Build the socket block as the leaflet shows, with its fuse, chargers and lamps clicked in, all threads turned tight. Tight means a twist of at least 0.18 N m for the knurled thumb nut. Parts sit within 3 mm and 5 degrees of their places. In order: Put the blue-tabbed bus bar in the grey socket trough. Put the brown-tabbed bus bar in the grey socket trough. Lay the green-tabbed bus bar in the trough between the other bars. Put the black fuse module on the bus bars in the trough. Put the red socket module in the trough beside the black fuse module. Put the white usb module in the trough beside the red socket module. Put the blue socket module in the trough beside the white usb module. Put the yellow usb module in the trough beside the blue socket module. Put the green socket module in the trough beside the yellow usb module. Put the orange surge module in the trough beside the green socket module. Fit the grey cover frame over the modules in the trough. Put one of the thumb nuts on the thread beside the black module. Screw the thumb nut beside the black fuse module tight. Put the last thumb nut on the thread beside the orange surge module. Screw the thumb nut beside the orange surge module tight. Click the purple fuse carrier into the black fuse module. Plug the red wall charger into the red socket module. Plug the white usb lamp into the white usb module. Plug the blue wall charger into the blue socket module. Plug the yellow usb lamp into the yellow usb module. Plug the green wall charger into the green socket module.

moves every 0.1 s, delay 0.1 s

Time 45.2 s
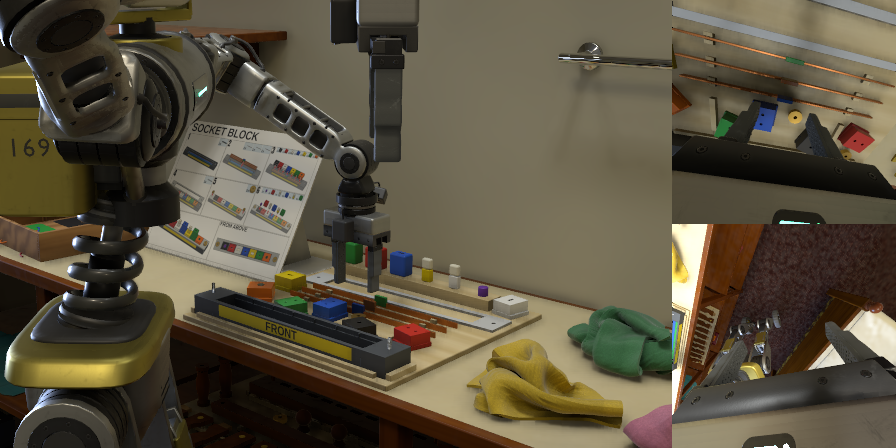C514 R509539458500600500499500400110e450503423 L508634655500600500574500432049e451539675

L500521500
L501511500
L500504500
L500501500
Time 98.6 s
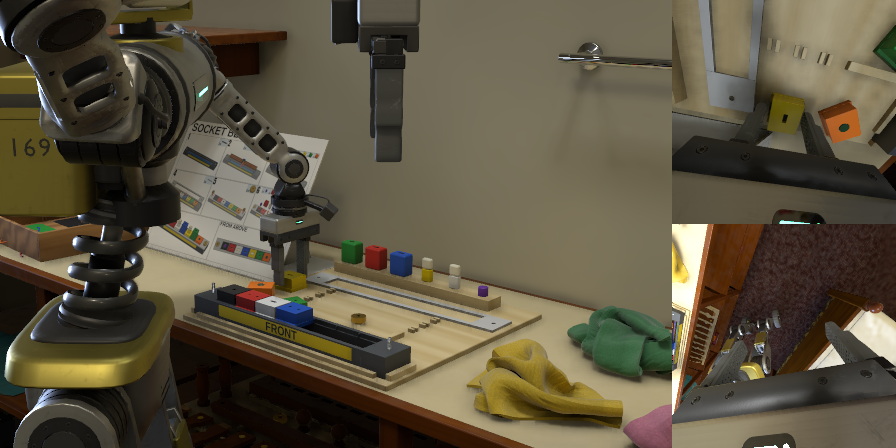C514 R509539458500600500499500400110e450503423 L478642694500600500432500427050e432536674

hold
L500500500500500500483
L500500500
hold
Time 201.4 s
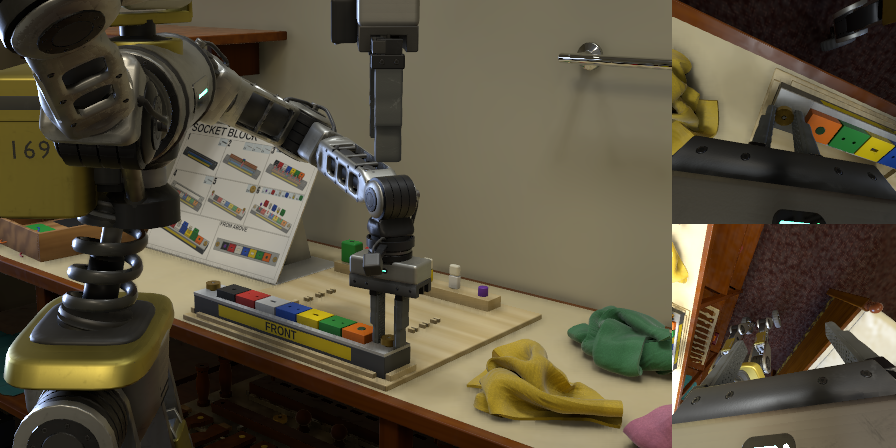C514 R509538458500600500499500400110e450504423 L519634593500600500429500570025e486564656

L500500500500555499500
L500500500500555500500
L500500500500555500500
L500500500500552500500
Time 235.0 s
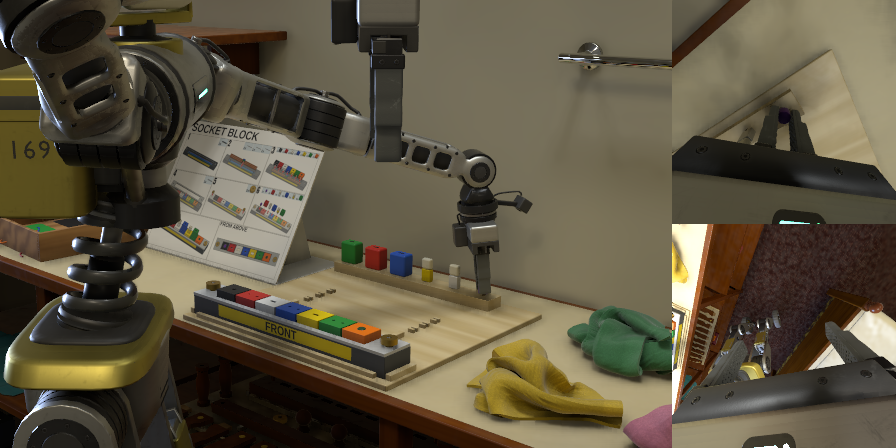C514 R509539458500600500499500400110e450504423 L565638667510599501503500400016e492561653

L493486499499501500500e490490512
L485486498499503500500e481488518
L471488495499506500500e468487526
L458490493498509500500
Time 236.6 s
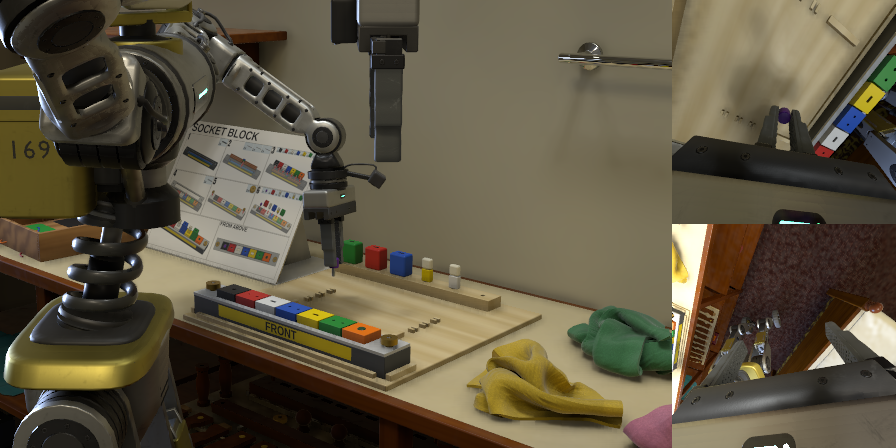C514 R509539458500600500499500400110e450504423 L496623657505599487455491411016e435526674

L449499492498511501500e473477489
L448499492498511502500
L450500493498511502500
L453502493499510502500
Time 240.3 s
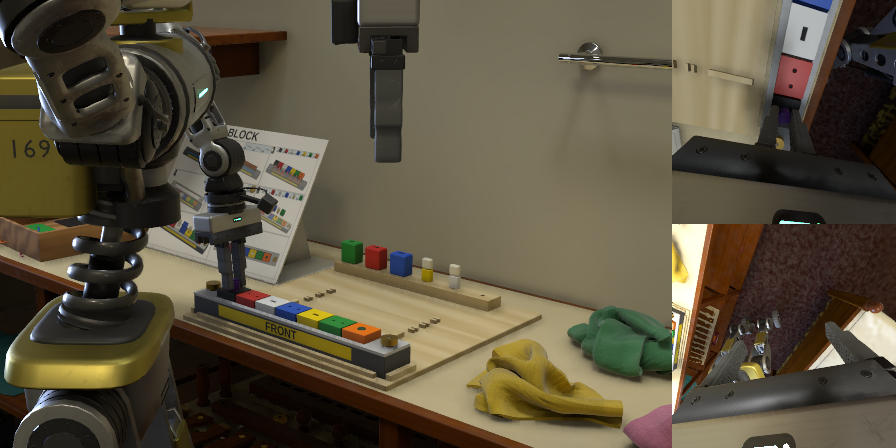C514 R509538458500600500499500400110e450503423 L457631651507599493432500427016e419514667

hold
L500500500
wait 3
L500500500500500500518
hold
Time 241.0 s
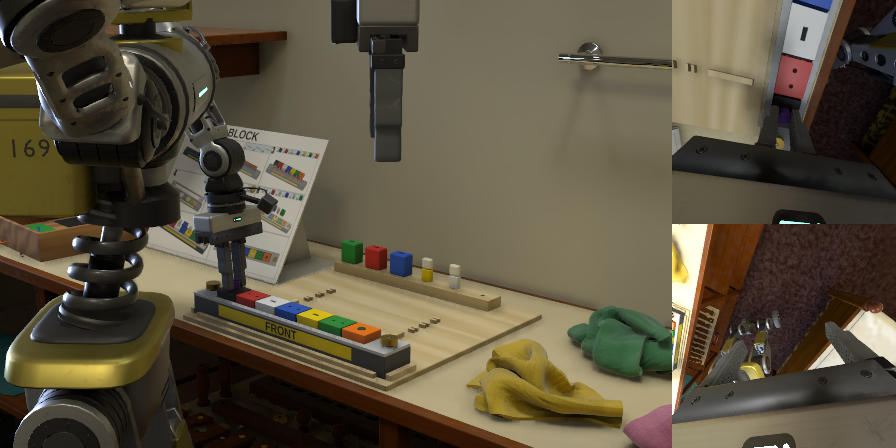C514 R509538458500600500499500400110e450503423 L457631652508599493432500427016e419514667

hold
hold
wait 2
L500494500500500500506
L501488501
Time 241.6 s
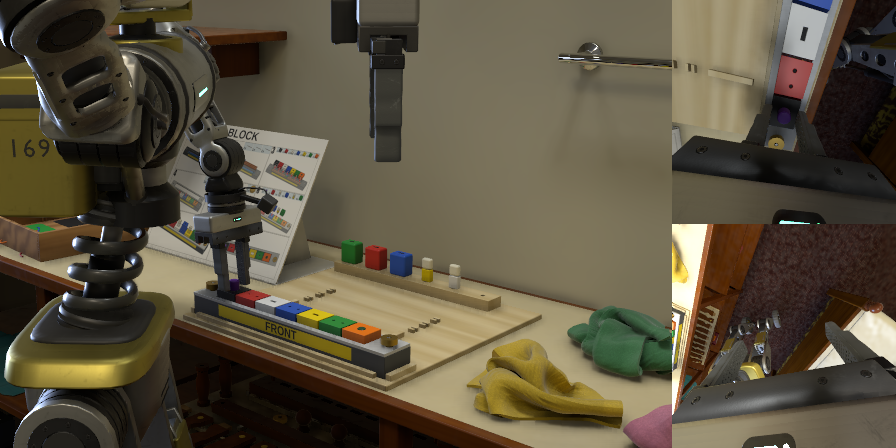C514 R509539458500600500499500400110e450503423 L457631652508599493432500427037e419514667

L505486505
L511487510
L521489521501500501500
L531492530e508505505
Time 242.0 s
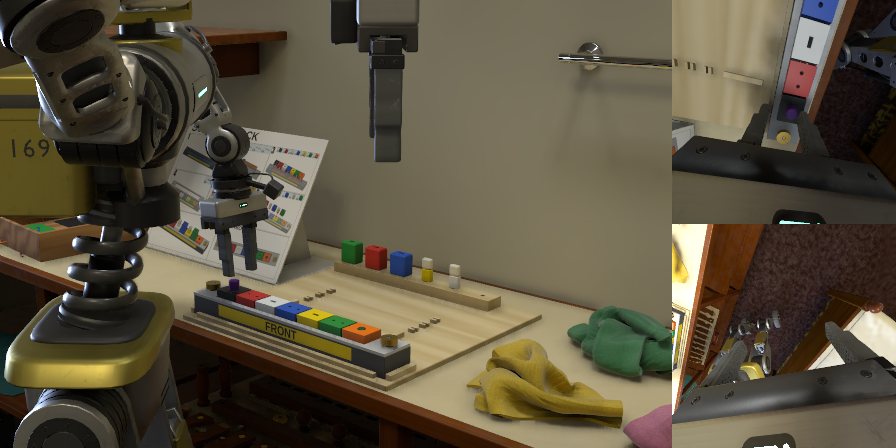C514 R509539458500600500499500400110e450503423 L462624657507600494432500427040e420508665

L536495534501500501500
L538497535501500501500
L538499535501500501500
L538500536502500501500
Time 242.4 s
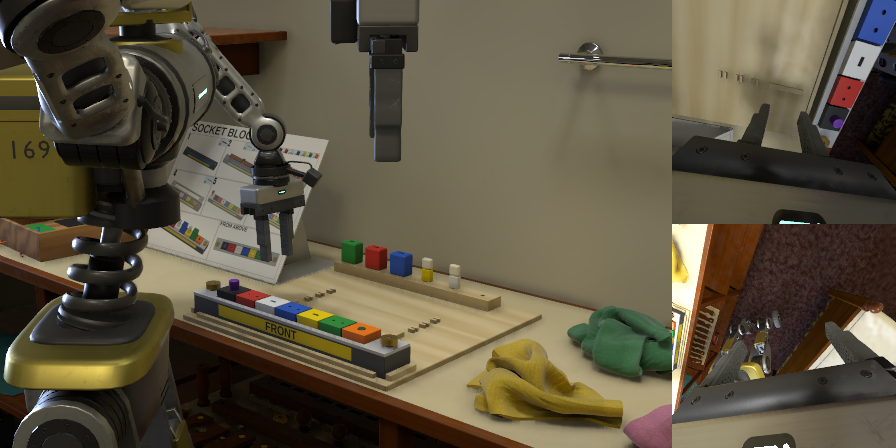C514 R509538458500600500499500400110e450504423 L476623669505600495432500427040e424513668

L537502536502500501500
L537503536502500501500
L537503536502500501500
L537504536502500501500
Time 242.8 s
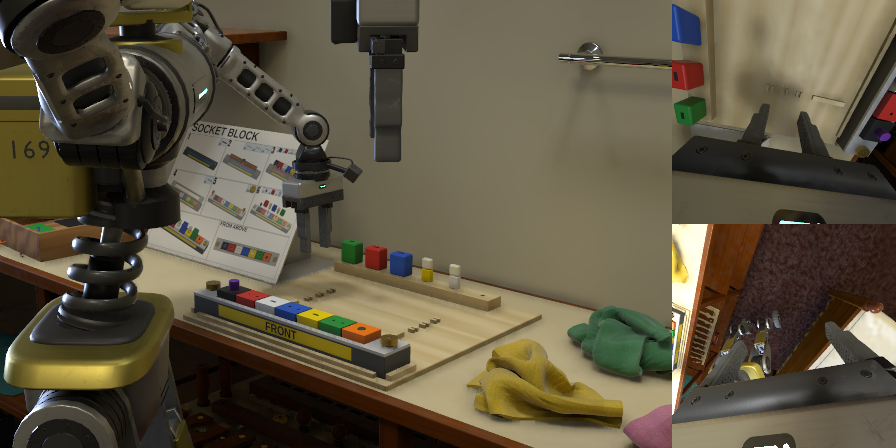C514 R509538458500600500499500400110e450504423 L495624687503600497431500427040e436527674

L537504536501499502500
L537504536502499502500
L537504536
L534504534502500501500
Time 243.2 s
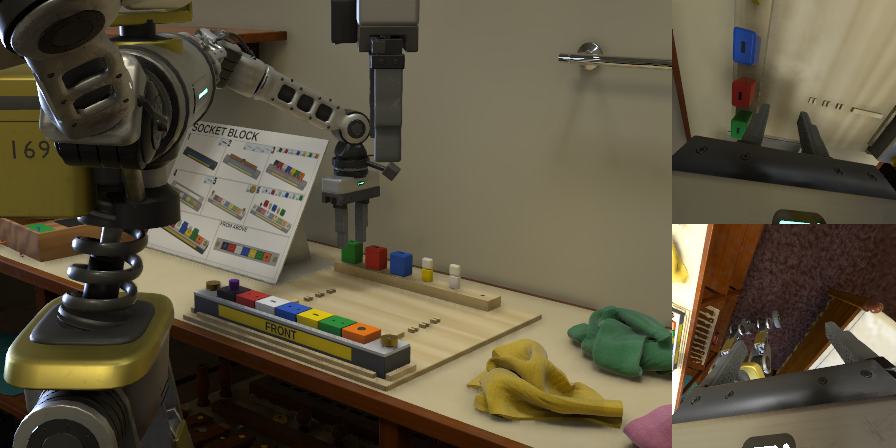C514 R509539458500600500499500400110e450504423 L509625700501600498432499427040e447537675

L524504525
L515503515
L506501508
L502500503
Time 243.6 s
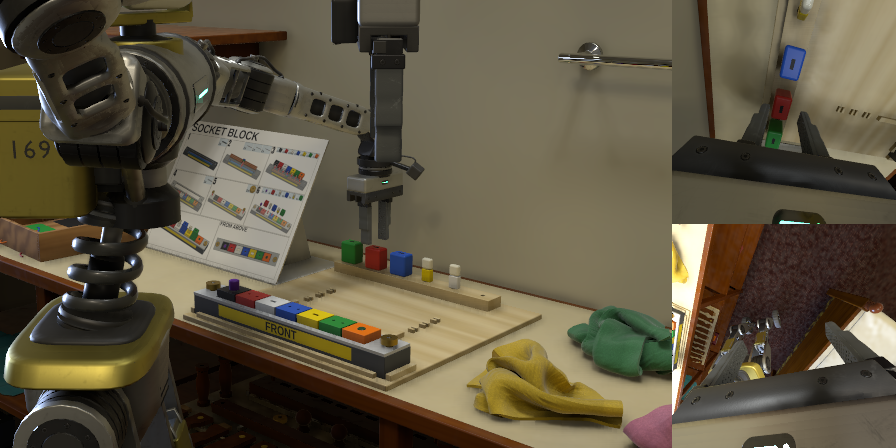C514 R509539458500600500499500400110e450504423 L519627709500600499432499427040e461548672

hold
L500500500501500500500
hold
hold
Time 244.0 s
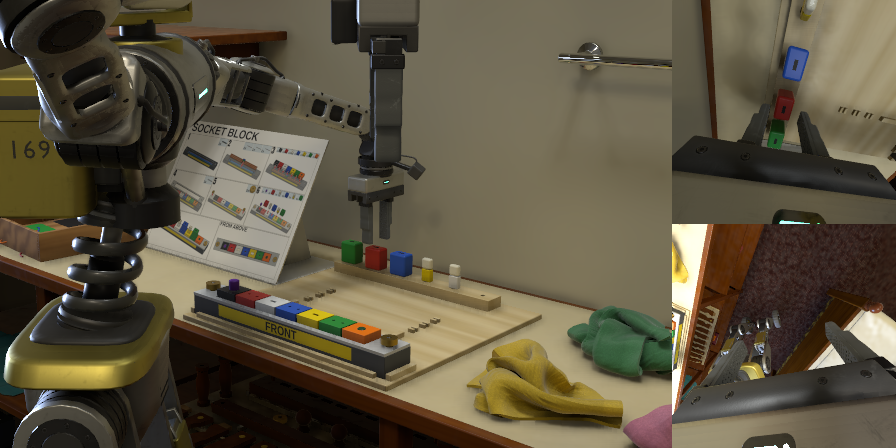C514 R509539458500600500499500400110e450504423 L519627709500600500432500427040e462548672

L500508501
L501517501500501500500
L501523500
L500523500
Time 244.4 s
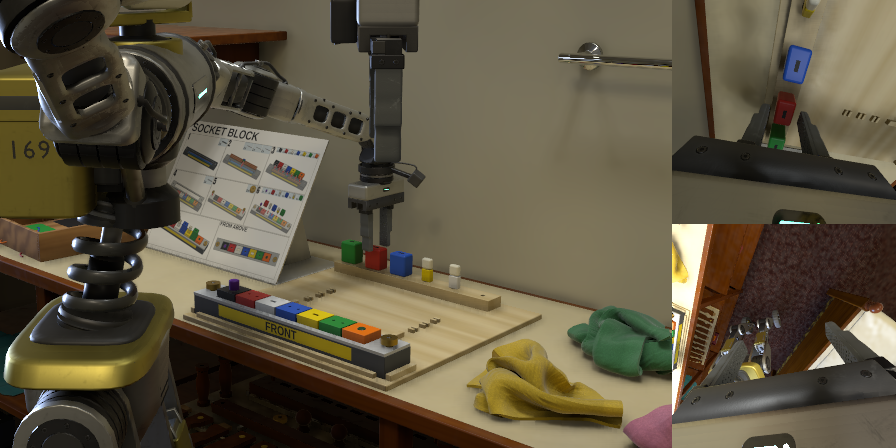C514 R509539458500600500499500400110e450504423 L519631709500600500431500427040e463550671

L500517500
L500509500
L500504500
hold
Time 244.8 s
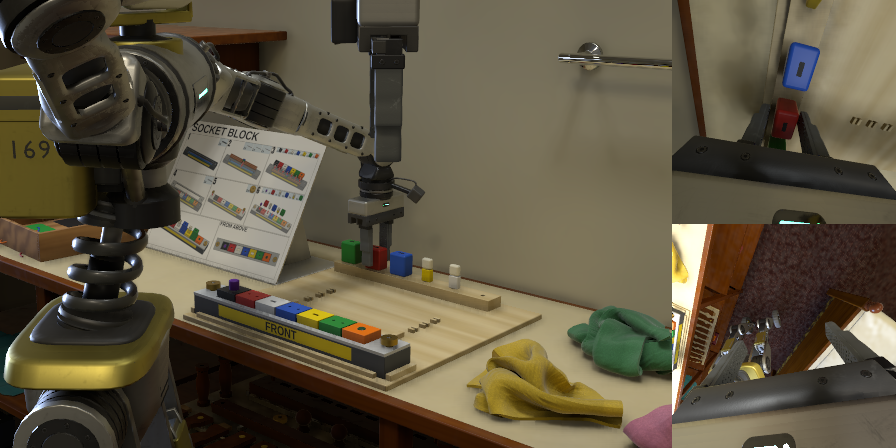C514 R509539458500600500499500400110e450504423 L519638709500600500431500427040e466554670

hold
L500499500500500500460
hold
hold
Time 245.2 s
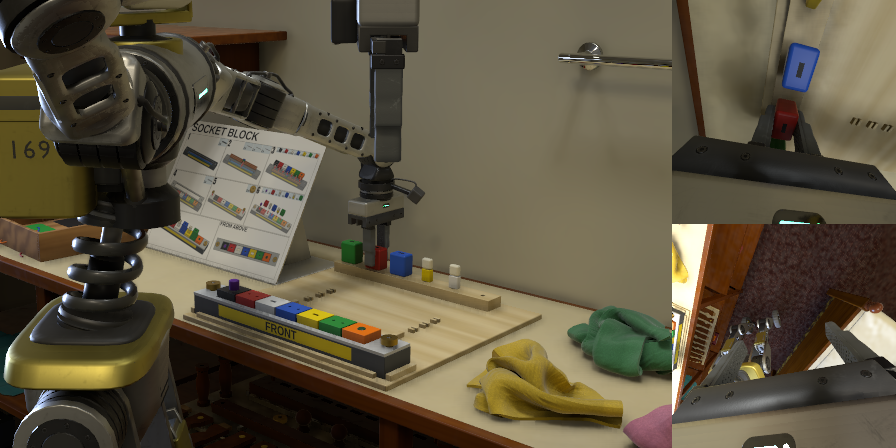C514 R509539458500600500499500400110e450504423 L519638709500600500431500427025e466554670

L500500500
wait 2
L500496500
L500492500
L500489500e498490503
L499487499
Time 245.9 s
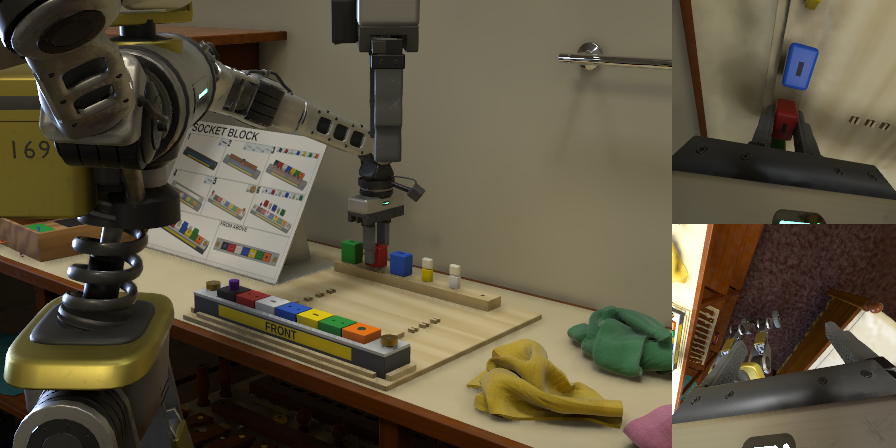C514 R509539458500600500499500400110e450504423 L519636709500600500431500427025e465553670

L496485495
L491486488499500501500
L482487478498500502500
L473489467498500502500
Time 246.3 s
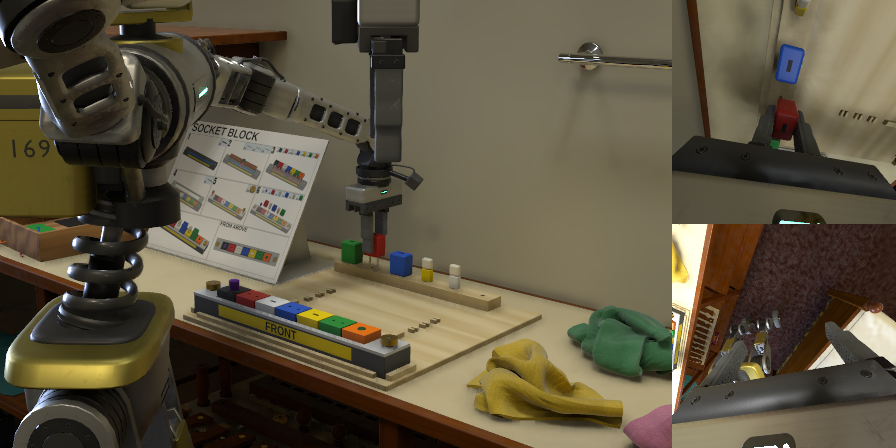C514 R509539458500600500499500400110e450503423 L516630706499600499431499427025e457545673

L469490461497500502500
L468492459496499503500
L468493459496499503500
L468494459497500503500
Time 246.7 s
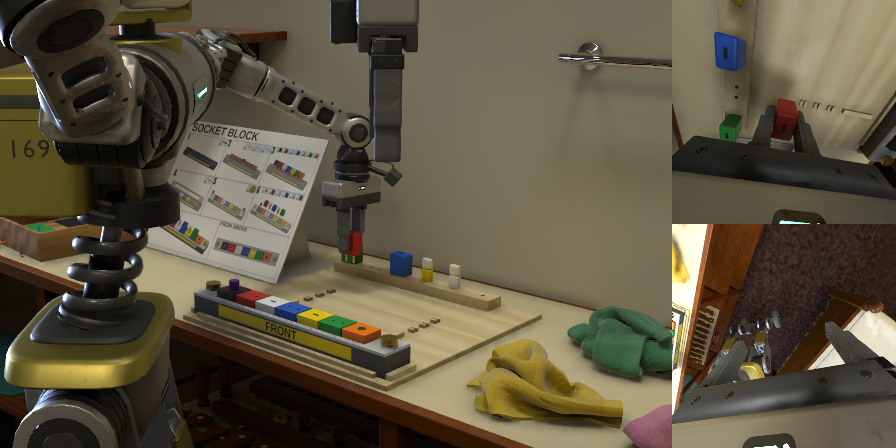C514 R509539458500600500499500400110e450503423 L503626689496600496432494427025e443533675

L467494459497500503500
L467495460496500503500
L468496460496500503500
L469496460497500503500
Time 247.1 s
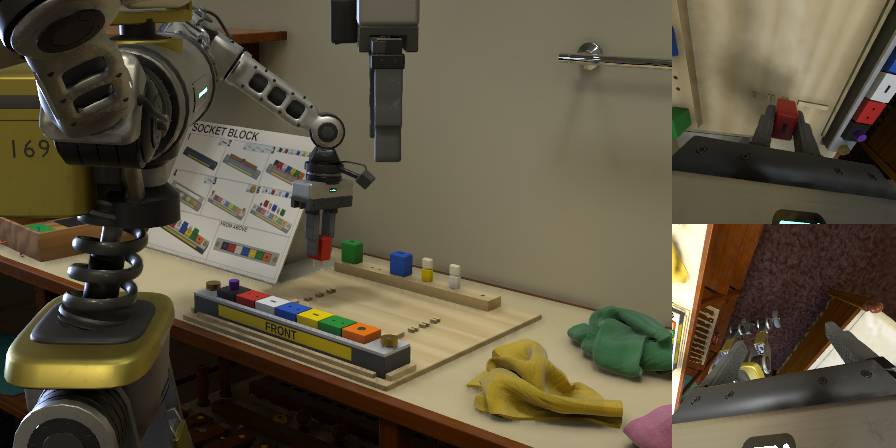C514 R509539458500600500499500400110e450503423 L488623672492599491432488427025e435524673

L468497459497500503500
L468497460497500502500e486487494
L469498461497500502500e487489494
L472499464497500502500
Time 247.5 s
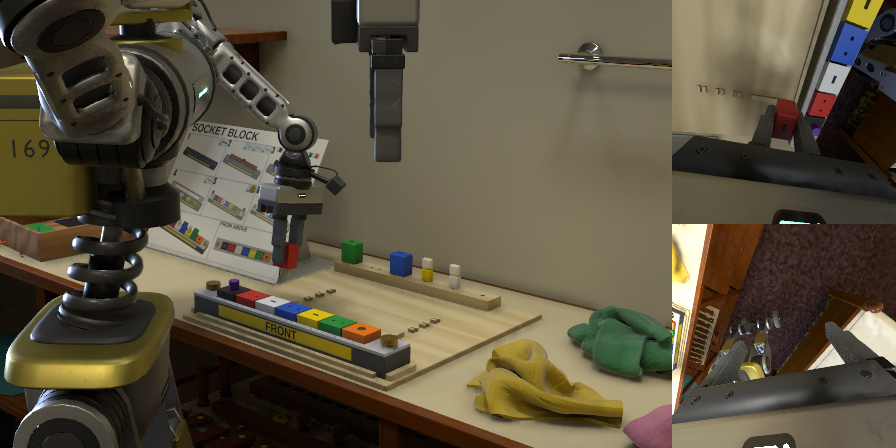C514 R509539458500600500499500400110e450503423 L476622656489599488433484428025e430519671

L478500473498500502500
L487500483498500502500
L494500492
hold
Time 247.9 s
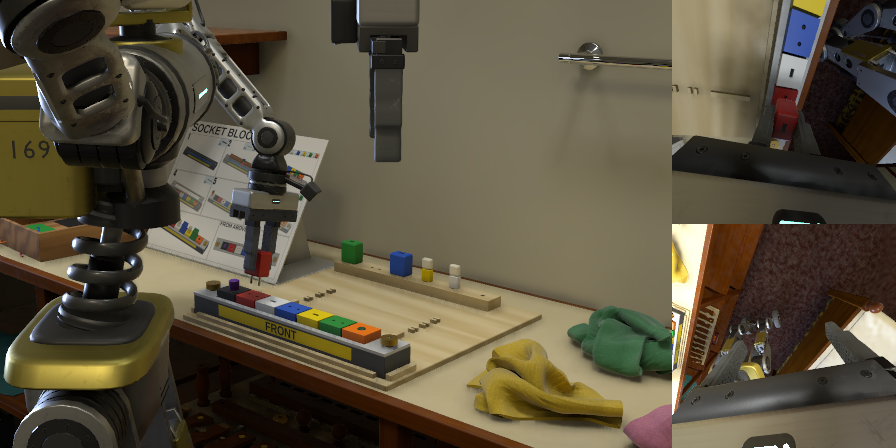C514 R509539458500600500499500400110e450503423 L466622644486598485433480428025e428515670

hold
L500505501
L499510501500500499500
L499511501
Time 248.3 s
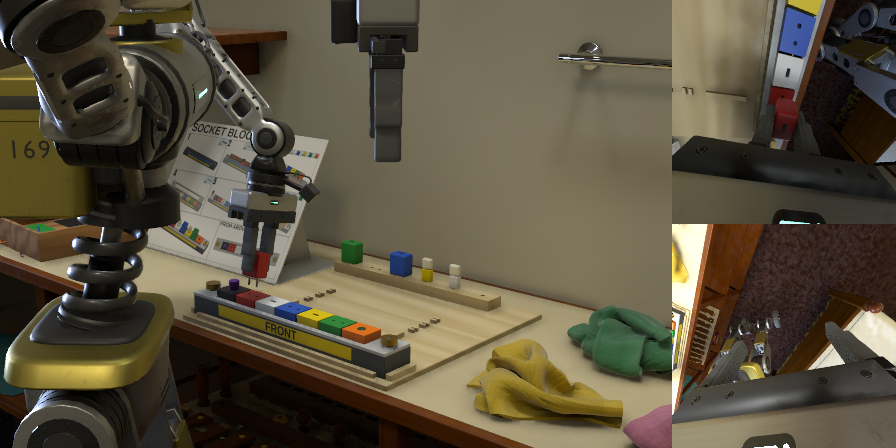C514 R509539458500600500499500400110e450503423 L466622644486598485433479428025e428516670

L499508500
L501505500
L502502502
L502502502
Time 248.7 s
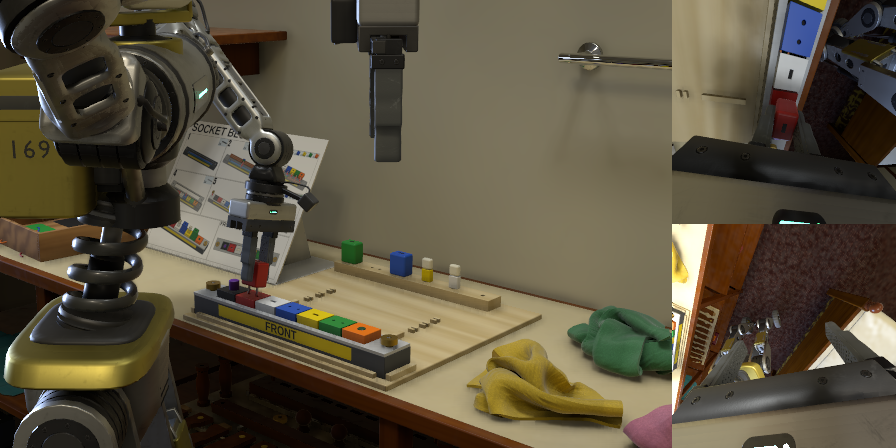C514 R509539458500600500499500400110e450503423 L466626644486598485433479428025e430517671

L501502502502500498500
L500501501505500496500
L499500500509500493500
L498500499510499491500
